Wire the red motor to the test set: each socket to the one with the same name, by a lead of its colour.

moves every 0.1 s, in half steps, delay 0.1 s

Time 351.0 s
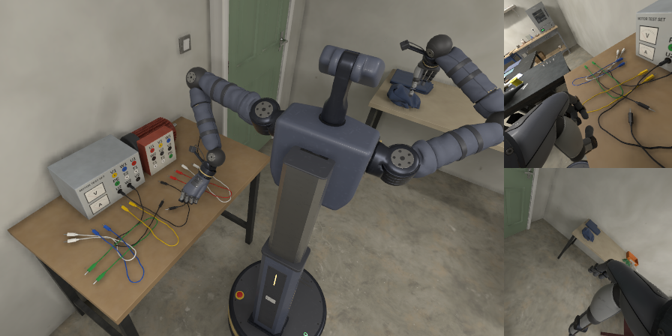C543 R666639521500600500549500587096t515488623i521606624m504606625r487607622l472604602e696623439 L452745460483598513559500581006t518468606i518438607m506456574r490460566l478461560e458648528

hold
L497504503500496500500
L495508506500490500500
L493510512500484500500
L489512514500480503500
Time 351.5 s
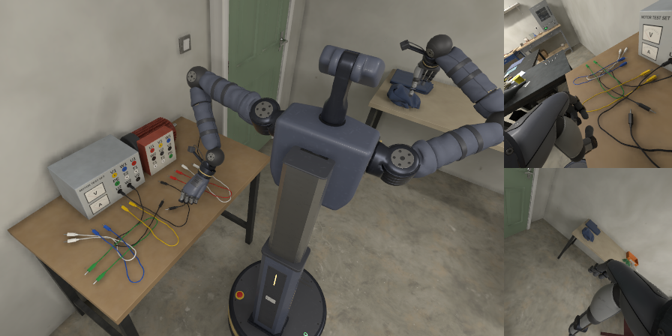C543 R666639521500600500549500587096t515488623i521606624m504606625r487607622l472604602e696623439 L451746461482598512555500584006t518468606i518438607m506456574r490460566l478461560e458647529

L486514517499474504500e511482509
L482516519498468506500
L481520521498466509500
L481526521498466509500
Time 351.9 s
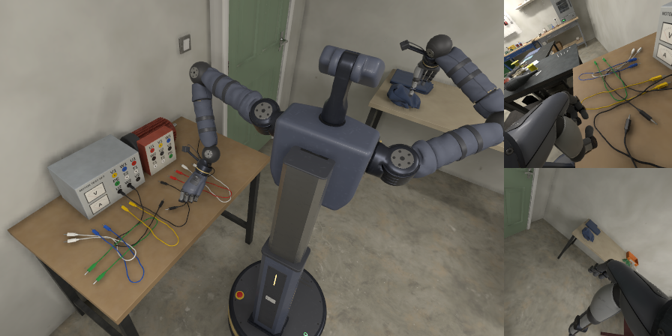C543 R666639521500600500549500587096t515488623i521606624m504606625r487607622l472604602e696624439 L448749465476597507536502593006t518468606i518438607m506456574r490460566l478461560e461644531

L484534520499464507500
L485538519501464508500
L486538517501464508500e497514500
L486536514502464507500e492514494
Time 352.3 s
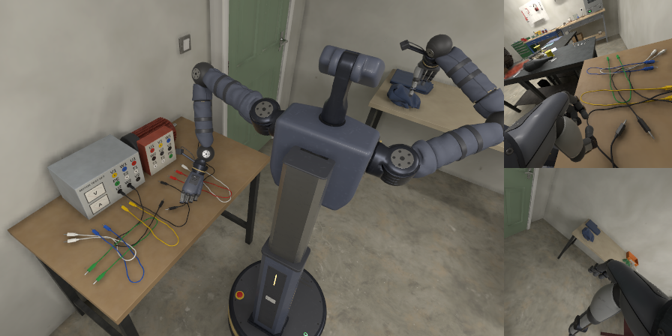C543 R666639522500600500549500587096t515488623i521606624m504606625r487607622l472604602e696623439 L443758469468595499508504600006t518468606i518438607m506456574r490460566l478461560e462646533

L486536514502464504500e486512486
L485536516503464503500e479510475
L485536516503466503500e474510469
L485534516503468503500e474510466
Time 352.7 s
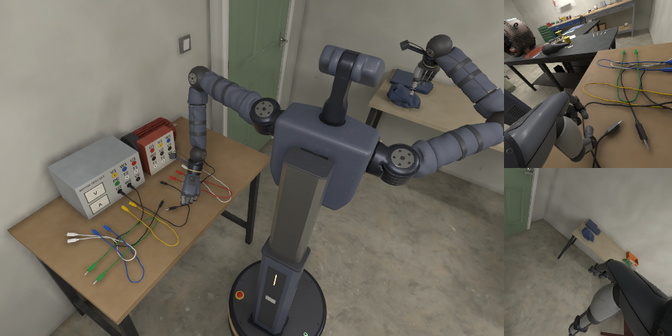C543 R666639521500600500549500587096t515488623i521606624m504606625r487607622l472604602e696624439 L440765472467594492482502598006t518468606i518438607m506456574r490460566l478461560e458648529

L486530514502474501500e477512468
L487528513503478500500e483514473
L491520508500484500500e487512482
L495512506500490500500e493508487
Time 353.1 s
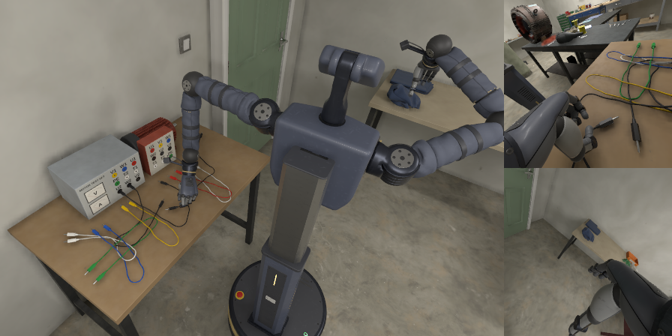C543 R666639521500600500549500587096t515488623i521606624m504606625r487607622l472604602e696623439 L437771475468594489467500594006t518468606i518438607m506456574r490460566l478461560e454651524

L497506503
hold
hold
hold
L494506495
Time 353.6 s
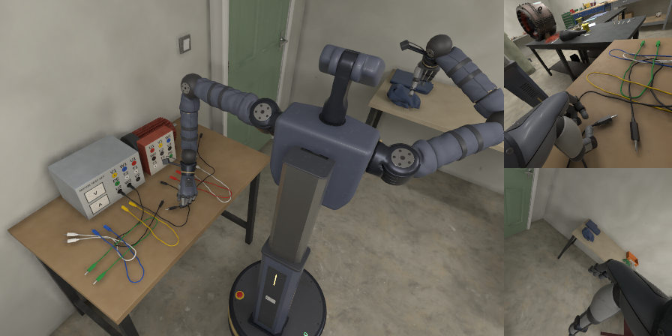C543 R666639521500600500549500587096t515488623i521606624m504606625r487607622l472604602e696623439 L437772475468594488464500593006t518468606i518438607m506456574r490460566l478461560e453652522

L486514492
L485522490
L489528491
L495526496
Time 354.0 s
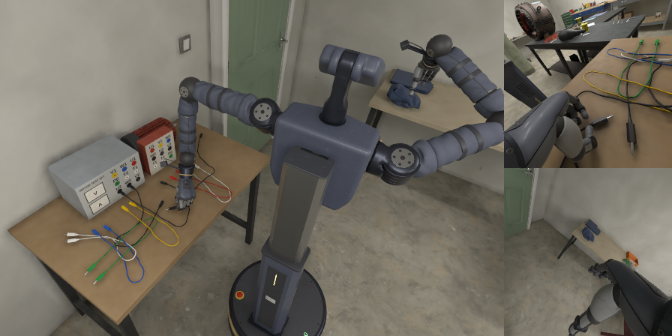C543 R666639521500600500549500587096t515488623i521606624m504606625r487607622l472604602e696623439 L435776474468594488464500593006t518468606i518438607m506456574r490460566l478461560e452654520

L498520499502502501500
hold
hold
hold
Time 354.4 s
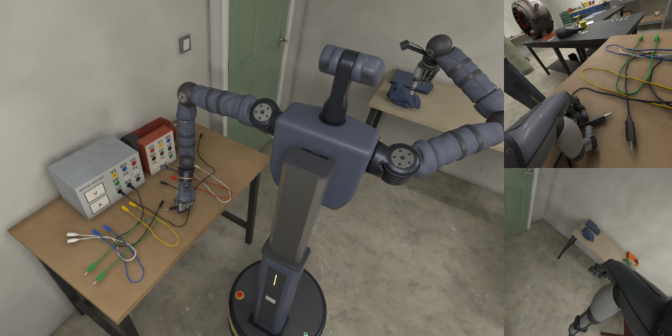C543 R666639521500600500549500587096t515488623i521606624m504606625r487607622l472604602e696623439 L434779473468594488465500594006t518468606i518438607m506456574r490460566l478461560e450658517

hold
Lt500495500i501504500
hold
Li500505500
Li500505500
Li500505500
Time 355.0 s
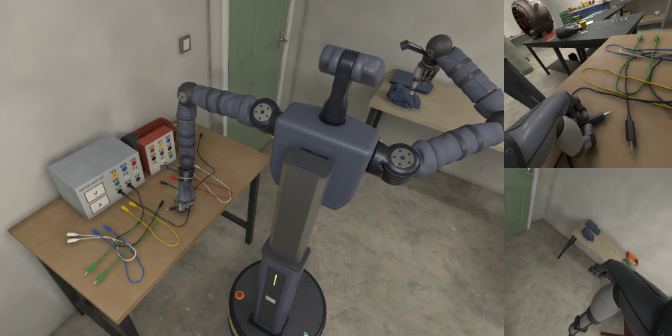C543 R666639521500600500549500587096t515488623i521606624m504606625r487607622l472604602e696623439 L434779473468594488465499594000t518463606i519442608m506456574r490460566l478461560e450658517

L500502500t500501499i501502499
Lt500495496i501505496m500500498r500500498l501500498
Lt501490493i502509493m500500497r500500497
L500492500t501488493i502510493m500500497l501499497
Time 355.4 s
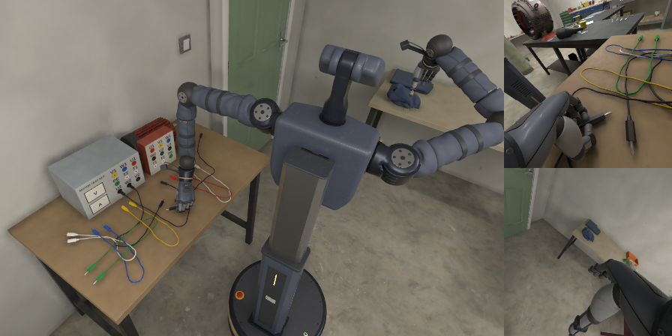C543 R666639521500600500549500587096t515488623i521606624m504606625r487607622l472604602e696623439 L434779474468594488465499594000t518464606i519445607m506456573r490460565l479461559e450658517

L499478502t501491496i502508497m500500497r500500497
L496460502500502500500t500496499i500504500m500500497r500500497l501500497
L492446504498508499500i500504499m500500497r500500497l500500498
L481440508498516499500t501495498i500505498m500500497r500500497l500500498
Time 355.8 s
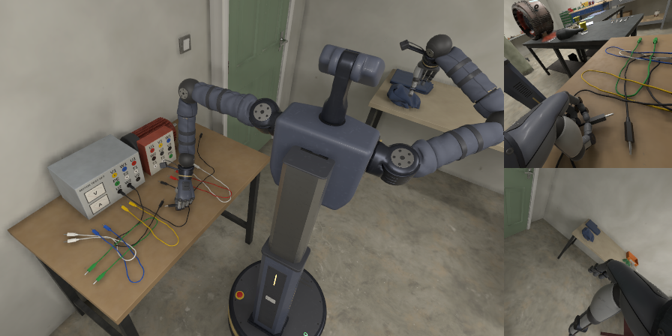C543 R666639521500600500549500587096t515488623i521606624m504606625r487607622l472604602e696623439 L434775474468594489465499594000t518463605i520446607m506456569r490460562l479460556e452654520

L468442518500526497500t501494497m500500497r500500497l500500498
L458456523501534496500
L457472522502536494500m500500497r500499498l500499498
L459484519505536494500
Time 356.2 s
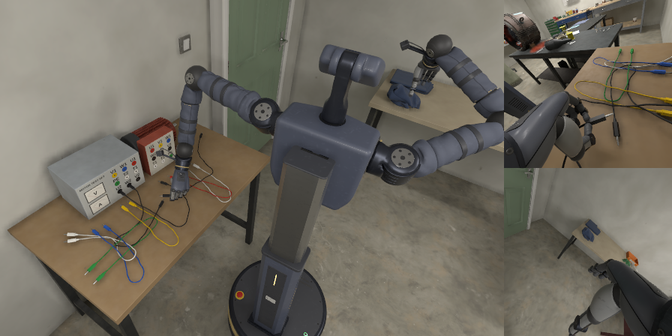C543 R666639522500600500549500587096t515488623i521606624m504606625r487607622l472604602e696623439 L428763478468595494483500598000t517463606i520446607m506456565r491460558l479460553e457645528

L459488519506536492500
L459488519505536494500i500506497m500499499r499499499l500499499e505492504
L461490520505538497500e508496509
L468494518504536498500e510508513
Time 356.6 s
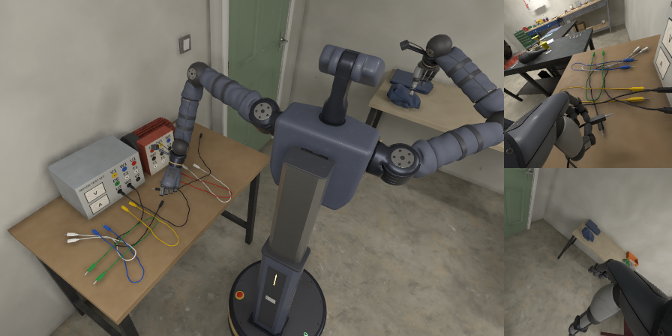C543 R666639522500600500549500587096t515488623i521606624m504606625r487607622l472604602e696623439 L419760482473596506509497600000t517463606i519446607m506456563r490459557l478459552e459643529

L473498512502530501500r500498499e498504499
L476502511500528503500e487500484
L475512516500528503500e482502478
L467520519497530503500e480514477
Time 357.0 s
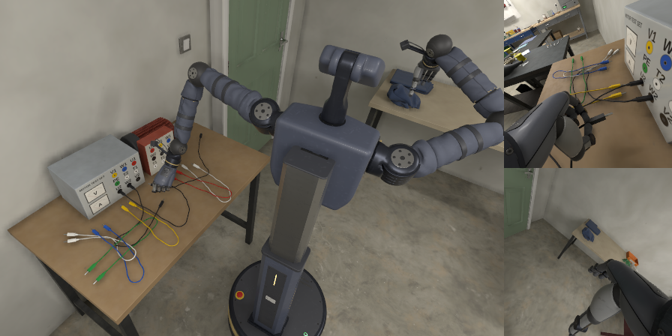C543 R666639522500600500549500587096t515488623i521606624m504606625r487607622l472604602e696623439 L413760485476596513532495595000t517463606i519446607m506455563r490457556l478458551e459643529

L464530522496526505500
L464534522495520503500
L471532517496512502500
L480524512499506502500
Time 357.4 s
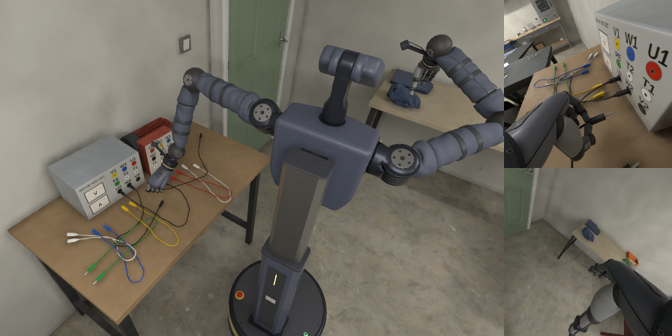C543 R666639521500600500549500587096t515488623i521606624m504606625r487607622l472604602e696623439 L406766490476596515549498587000t517463606i519446607m506455563r490457556l478458551e455648525

L491512505499502502500
hold
hold
hold
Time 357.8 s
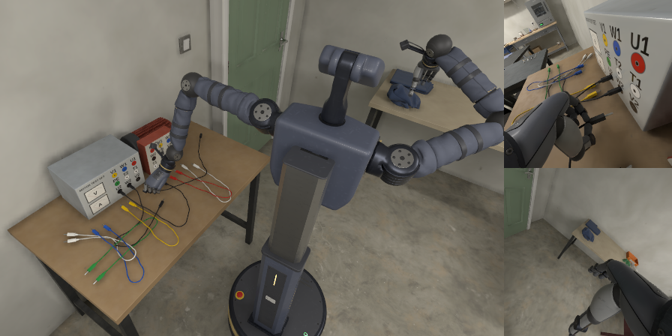C543 R666639521500600500549500587096t515488623i521606624m504606625r487607622l472604602e696623439 L403769491476596515552500586000t517463606i519446607m506455563r490457556l478458551e454651523

L509486495
L520468485
L533450475
L543438468
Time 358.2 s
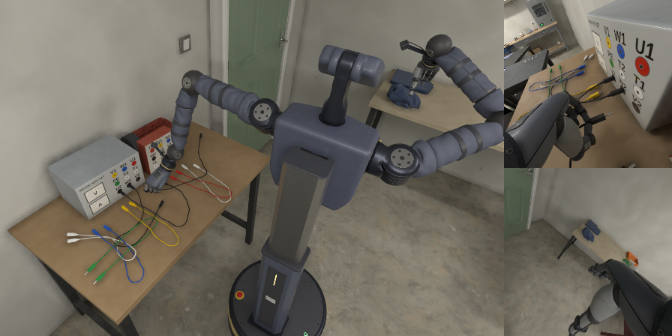C543 R666639522500600500549500587096t515488623i521606624m504606625r487607622l472604602e696623439 L406764489476596515552500586000t517463606i519446607m506455563r490457556l478458551e456646526

L553428463
L558424457
L562426452t501492496i501507496
L562428452t501491496i501508496
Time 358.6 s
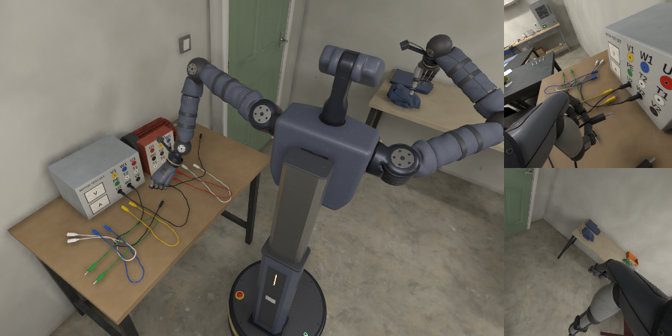C543 R666639522500600500549500587096t515488623i521606624m504606625r487607622l472604602e696623439 L416751482476596515552500586000t517463606i519446607m506455563r490457556l478458551e460637528

L557434458t501489495i502509495
L549444465t502488494i502511494
L537458473t502489494i502510494
L526470480t502492496i501508496
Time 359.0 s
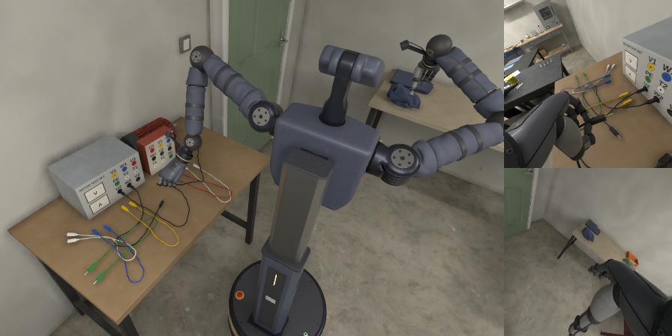C543 R666639521500600500549500587096t515488623i521606624m504606625r487607622l472604602e696623439 L429736472476596515551500586000t517462606i520447607m506455563r490457556l478458551e464625528

L513484490t501492496
Lt501494497i500506497
hold
hold
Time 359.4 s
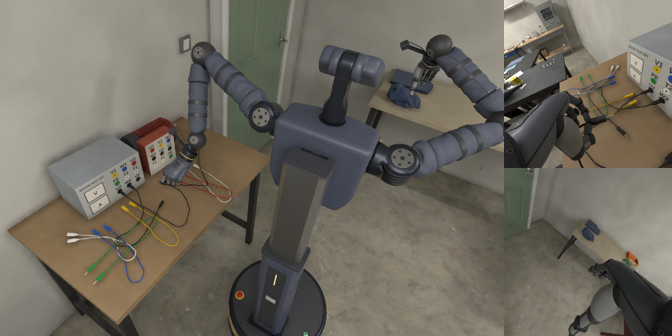C543 R666639521500600500549500587096t515488623i521606624m504606625r487607622l472604602e696623439 L431733471476596515552500586000t517463606i520446608m506455563r490457556l478458551e464623528

L498498499
R501504498 Le505504504
R501510498
R500516500e500518503 Le509502502
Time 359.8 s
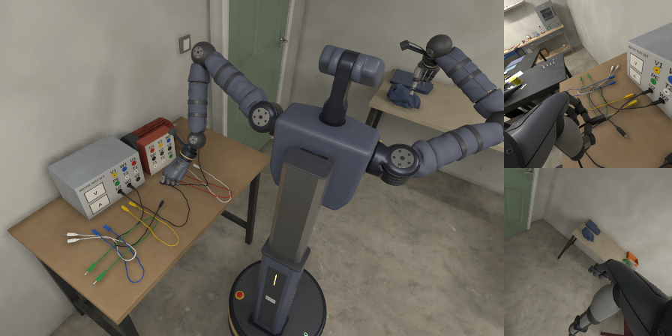C543 R666639521500600500549500587096t515488623i521606624m504606625r487607622l472604602e696624439 L431733470476596515552500586000t517463606i519446608m506455563r490457556l478458551e464623528

R500520500e500524503 Le513500500
R500524500e499528502 Le516502500
R500526500e500528500 L500496500e517500501
R500532500e500532500 L502498501500502500500e520500498
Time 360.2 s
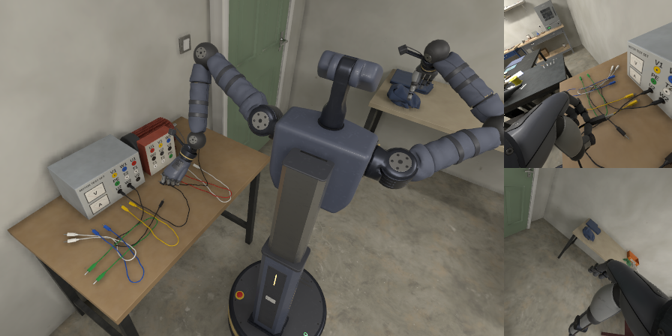C543 R666644521500600500549500587096t515488623i521606624m504606625r487607622l472604602e696630439 L431733470476596515552500586000t517463606i519446608m506455563r490457556l478458551e468624528

R500536500e500536500 Le522500498
R500538500e500540500 Le525500494
R500540500e500540500 Le528500494
R501542498e500542500 Le529500493
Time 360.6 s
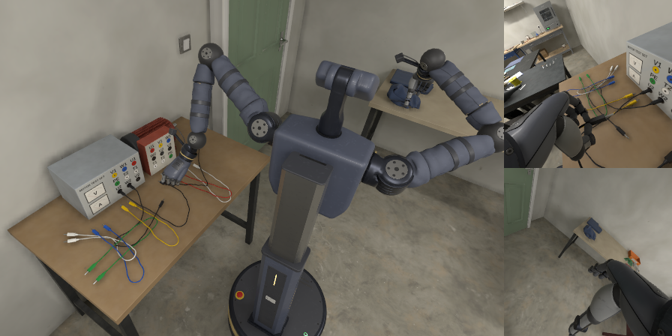C543 R666652522500600500549500587096t515488623i521606624m504606625r487607622l472604602e696638439 L431733471476596515552500585000t517463606i519446608m506455563r490457556l478458551e473624527

R501542498e500542500 Le530500491
R500544500e500544500 Le532500489
R500544500e500544500 Le533500488
R500544500e500542500 Le534502486
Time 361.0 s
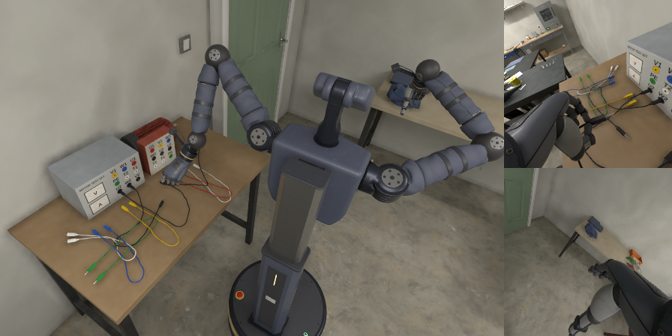C543 R666662521500600500549500587096t515488623i521606624m504606625r487607622l472604602e696647439 L431733471476596515552500585000t517463606i519446608m506455563r490457556l478458551e479624525

R500542500e500542500 Le535502485
R500540500e500540500 L498500499e537504483
R500536500e499540502 Le538506482
R500532500e499536502 Le534506483
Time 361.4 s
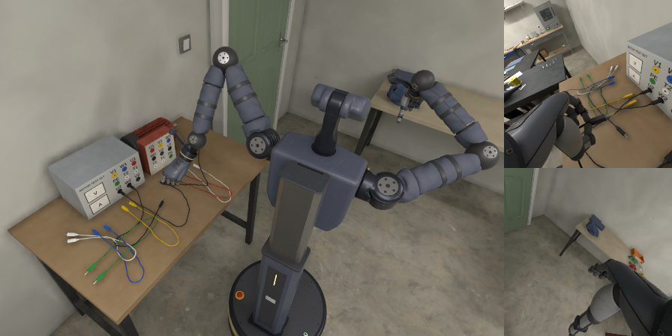C543 R666671522500600500549500587096t515488623i521606624m504606625r487607622l472604602e696656439 L431733471476596515552500585000t517463606i519446608m506455563r490457556l478458551e487625522

R500528500e500530500 Le530504485
R500526500e500526500 Le524506489
R498522499e500522500 L500502500e520506491
R498516499e500516500 Le513504493
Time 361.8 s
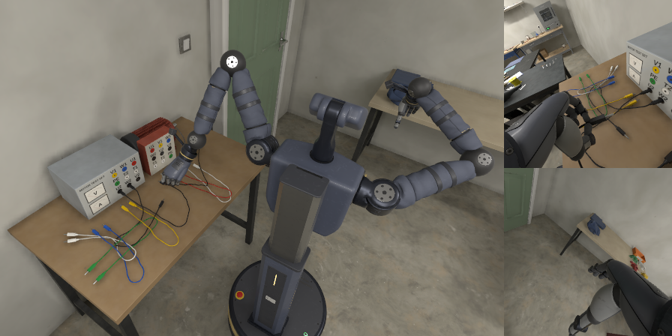C543 R666676522500600500549500587096t515488623i521606624m504606625r487607622l472604602e696661439 L431732470476596515552500585000t517463606i519446608m506455563r490457556l478458551e492626519

R500512500e500510500
Re500506500
hold
hold
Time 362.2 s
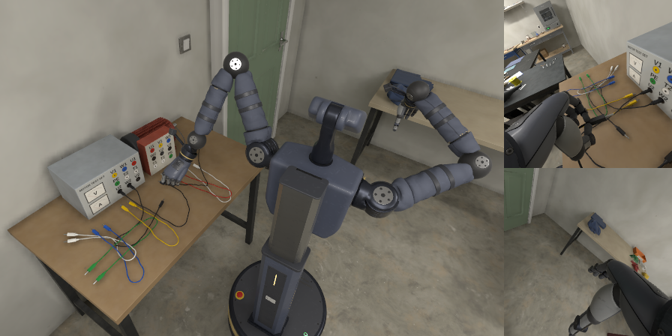C543 R666679522500600500549500587096t515488623i521606624m504606625r487607622l472604602e696664439 L431733471476596515552500585000t517463606i519446608m506455563r490457556l478458551e494626518

L498500499
L490500500493504502500
L482498501488508506500
L472498503481512508500
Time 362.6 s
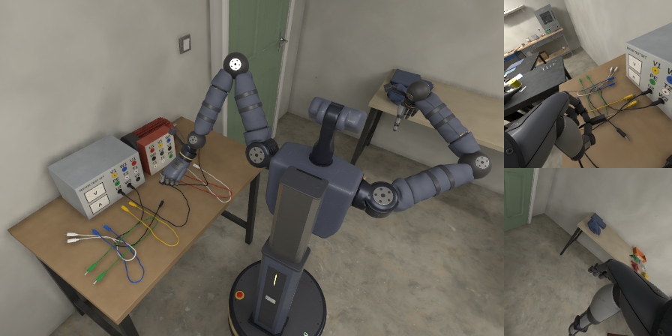C543 R666679521500600500549500587096t515488623i521606624m504606625r487607622l472604602e696664439 L429732470474596511555505584000t517463606i519446608m506455563r490457556l478458551e494629522

L461498504476514511500
L452496502470518515500
L444496499466522517500
L434496493462522516500
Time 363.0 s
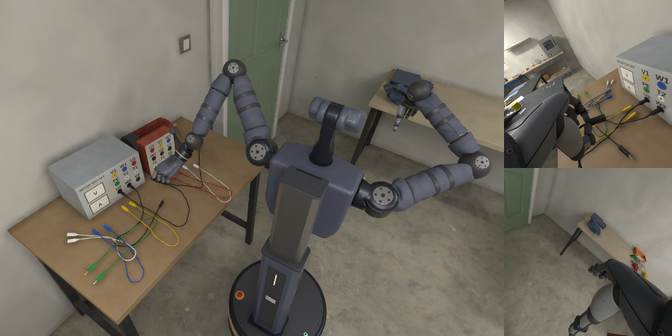C543 R666679522500600500549500587096t515488623i521606624m504606625r487607622l472604602e696664439 L419731470466594495563527572000t517463606i519446608m506455563r490457556l478458551e491646538

L426496487460520514500t501492496i501507496
L421496470462518513500
L421496452460518511500t501491495i501508495e440612511
L424490429459516513500t502490495i502509495e429608492
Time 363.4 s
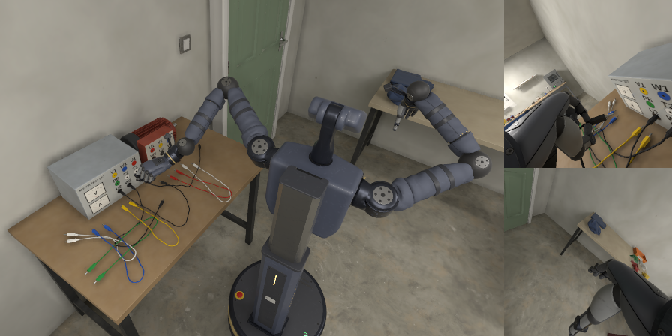C543 R666679522500600500549500587096t515488623i521606624m504606625r487607622l472604602e696664439 L404730465456587476568549554000t517463606i519446608m506455563r490457556l478458551e486665546

L430484411459512513500t502489494i502510494e423598471
L440476396463508508500t502488493i502511493e416574448
L452474387468504502500t502486492i500512492
L470486381478500492500i501513492
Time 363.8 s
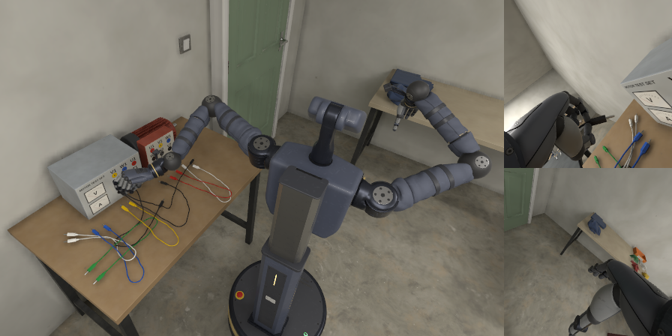C543 R666679522500600500549500587096t515488623i521606624m504606625r487607622l472604602e696664439 L390726445448574457568566532000t517462606i520447607m506455563r490457556l478458551e469684540

L489506383488498483500
R501500498 L512534415503494474500
L531556455516490467500
L541560497526488467500
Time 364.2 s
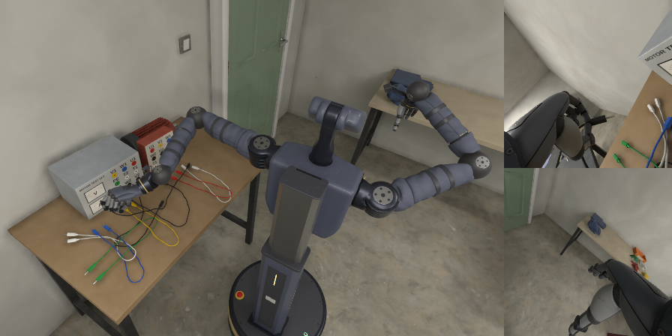C543 R666679521500600500549500587096t515488623i521606624m504606625r487607622l472604602e696663439 L390732423464581454578553533000t517462606i520447608m506455563r490457556l478458551e454690524

L543550527533486472500
L538534548538484479500
L534516563541480487500
L527498578542478493500
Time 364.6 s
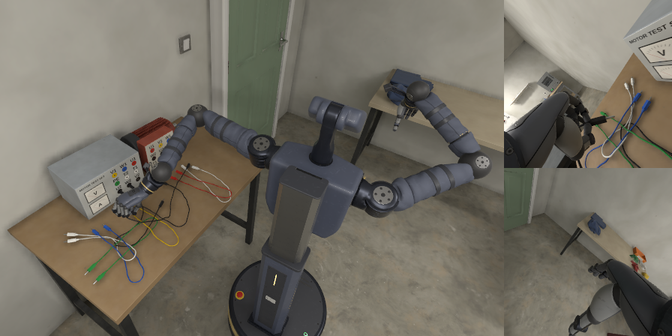C543 R666679521500600500549500587096t515488623i521606624m504606625r487607622l472604602e696663439 L399740433482595474580529553000t517462606i520447608m506455563r490457556l478458551e457687528

L519484592541478500500t503487493i502512493
L514478604539478503500t503486492i502513492
L512480607539478503500
L513490595532478502500
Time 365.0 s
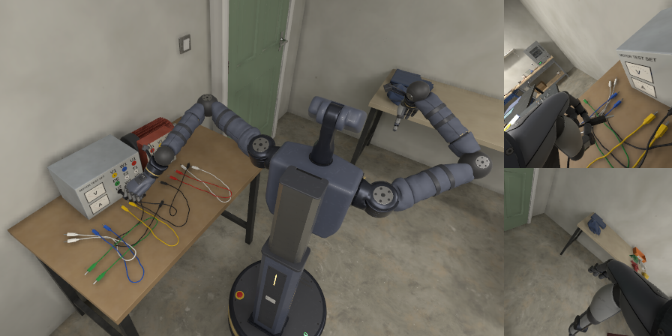C543 R666679521500600500549500587096t515488623i521606624m504606625r487607622l472604602e696663439 L403737455483599500570512571000t517462606i519447608m506455563r490457556l478458551e468678538

L514502578524480499500
L513508557517484498500
L508506537512488497500
L505504519507492498500
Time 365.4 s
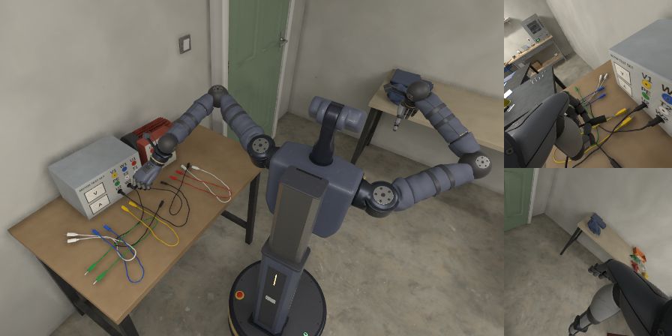C543 R666679521500600500549500587096t515488623i521606624m504606625r487607622l472604602e696663439 L406738469483598511560501580000t517462606i519447608m506455563r490457556l478458551e476673543

hold
hold
hold
hold
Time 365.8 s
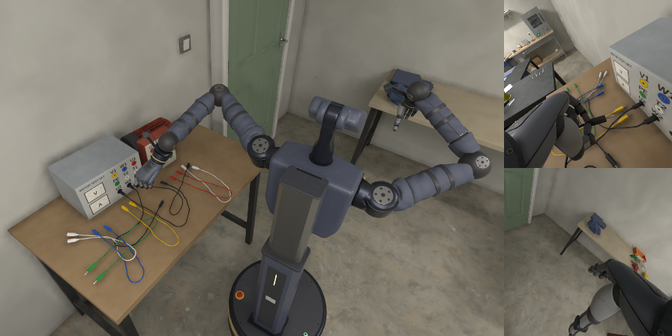C543 R666679521500600500549500587096t515488623i521606624m504606625r487607622l472604602e696663439 L406738470483598512559500581000t517462606i519447608m506455563r490457556l478458551e477673543

hold
Le500510503
Le501528508
Le501540511
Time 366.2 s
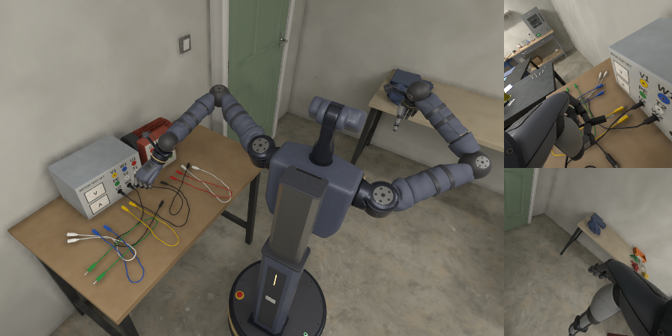C543 R666679521500600500549500587096t515488623i521606624m504606625r487607622l472604602e696663439 L406738470484598512559500581000t517462606i519447608m506455563r490457556l478458551e477673544

Le498540506
Le499542507
Le497542503
Le499538504
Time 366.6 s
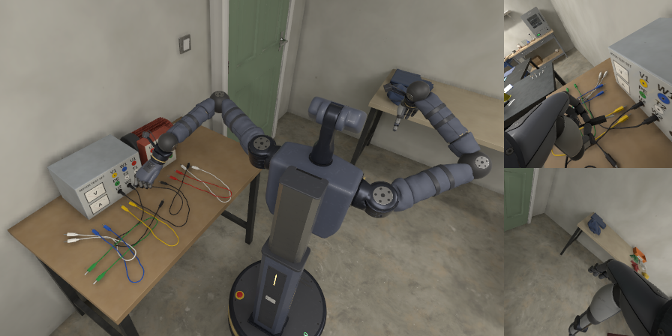C543 R666679521500600500549500587096t515488623i521606624m504606625r487607622l472604602e696664439 L406738470483598512559500581000t517462606i519447608m506455563r490457556l478458551e477684546

hold
hold
hold
hold
L499510507502500501500
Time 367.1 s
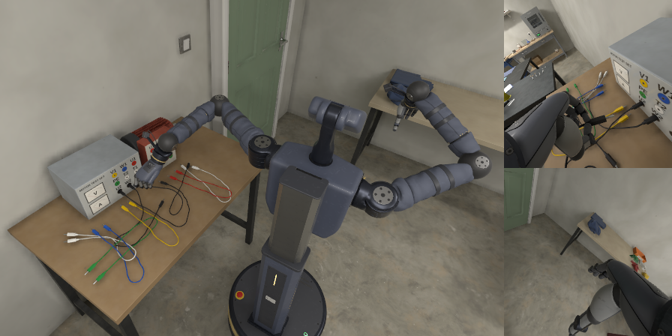C543 R666679521500600500549500587096t515488623i521606624m504606625r487607622l472604602e696664439 L406738470484598512559500581000t517462606i519447608m506455563r490457556l478458551e477687546

L499524517500498503500
L497538526500496503500
L497550533502494504500
L496564543503494505500
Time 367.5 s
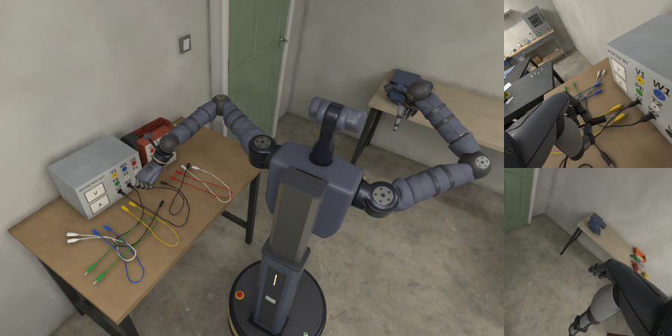C543 R666679521500600500549500587096t515488623i521606624m504606625r487607622l472604602e696664439 L405744473482597512557500582000t517462606i519447608m506455563r490457556l478458551e480687548

L496574550503494505500
L494576552503494505500
L494572552503494505500
L496560543
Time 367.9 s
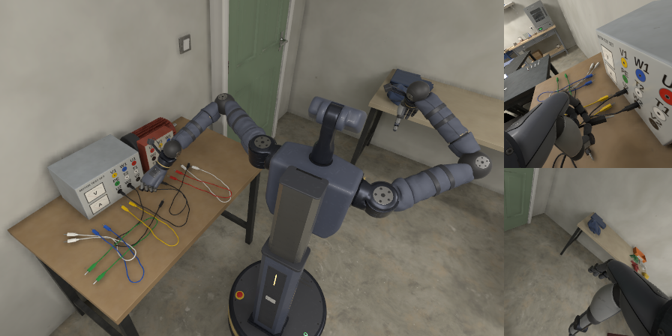C543 R666679521500600500549500587096t515488623i521606624m504606625r487607622l472604602e696664439 L404759484477596514554500584000t517462606i519447608m506455563r490457556l478458551e483687550

L497546533502498501500t502489494i502509494
L497532523502498501500t502493497i501506497
L499520514e502508501
L499510507
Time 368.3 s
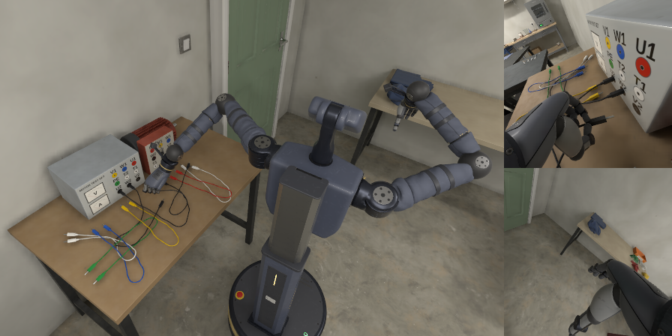C543 R666679521500600500549500587096t515488623i521606624m504606625r487607622l472604602e696664439 L403768490476596515552500585000t516463606i519447608m506455563r490457556l478458551e483687550

hold
hold
hold
hold
L493500505503498503500
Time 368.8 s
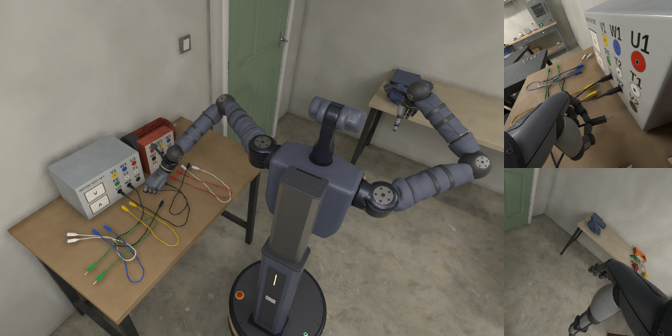C543 R666679521500600500549500587096t515488623i521606624m504606625r487607622l472604602e696663439 L403769491475596515552500585000t517463607i519447608m506455563r490457556l478458551e484688550

L484500510503494505500
L476500517505492509500
L474500520505492509500
L475500518505496507500
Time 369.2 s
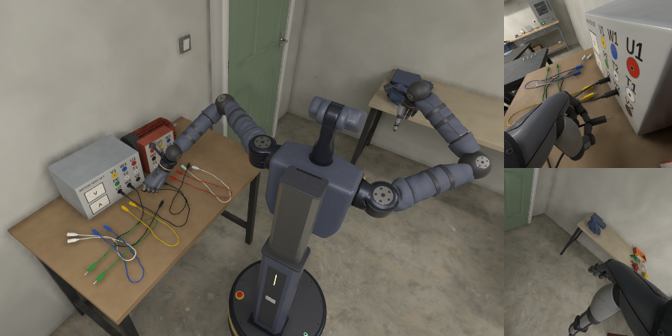C543 R666679521500600500549500587096t515488623i521606624m504606625r487607622l472604602e696663439 L400769494471594516549500587000t517463607i519447608m506455563r490457556l478458551e483687550

L476498517
L480500515
L486500512
hold
